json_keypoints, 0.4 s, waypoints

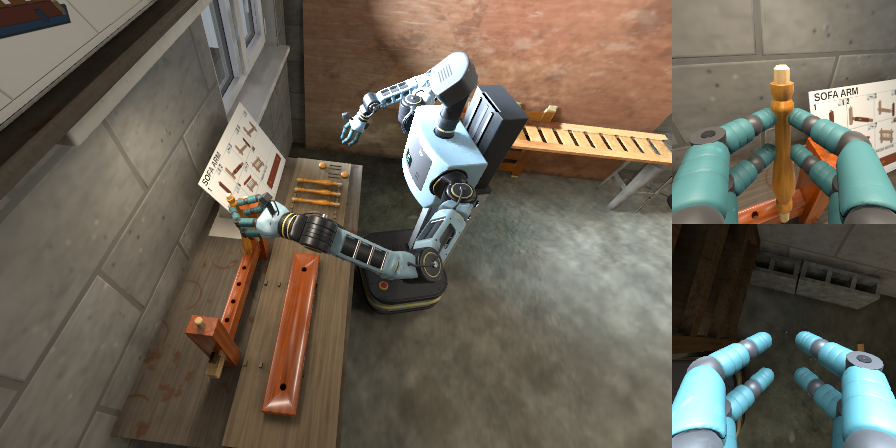R 270 -439 741, 45 0 -89, 0 -100 0, 19, tips 18 -18 131, 19 18 131, -19 17 131, -19 -17 131. L 692 288 1131, 78 -58 -24, -58 -81 5, 7, tips 19 10 130, 19 -13 130, -19 -14 131, -19 13 130. Base. Camera 573 805 1742, -14 -59 -80, -99 16 5
{"right": {"points": [216.1, -439.1, 848.5, 269.8, -419.4, 741.2, 269.7, -458.5, 741.1], "thumb": [18.3, -17.8, 131.5], "index": [18.6, 17.5, 131.3], "middle": [-18.6, 17.3, 131.1], "ring": [-18.6, -17.4, 130.9]}, "left": {"points": [598.4, 357.5, 1160.2, 684.4, 277.6, 1131.8, 699.9, 299.2, 1130.5], "thumb": [18.7, 9.9, 130.3], "index": [18.6, -12.9, 130.4], "middle": [-18.6, -13.7, 130.5], "ring": [-18.6, 12.5, 130.4]}, "base": [0.0, 0.0, 0.000]}

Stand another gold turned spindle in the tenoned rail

{"right": {"points": [216.3, -439.3, 848.3, 269.9, -419.7, 740.9, 269.8, -458.8, 740.9], "thumb": [18.3, -17.6, 131.9], "index": [18.6, 17.8, 131.4], "middle": [-18.6, 17.2, 131.2], "ring": [-18.6, -18.1, 130.6]}, "left": {"points": [617.2, 390.4, 1066.1, 709.0, 312.4, 1064.3, 720.7, 328.7, 1064.3], "thumb": [18.7, -4.9, 122.8], "index": [18.6, 9.5, 118.7], "middle": [-18.6, 10.3, 118.8], "ring": [-18.6, -9.8, 118.8]}, "base": [-0.1, -0.5, 0.000]}
